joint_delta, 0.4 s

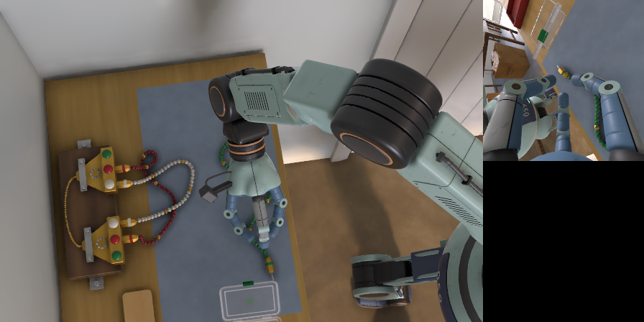R joints 37 41 99 40 78 19, 362 -127 52, -8 76 -64, 8 -64 -77, 26, tips 0 -21 146, 19 11 147, -18 10 147. Torso joints 227. Base. Camera 429 124 1299, -4 -29 -96, -99 10 1

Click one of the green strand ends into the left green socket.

R472499552525452477501t500500501i500500500m500500500 B500500500
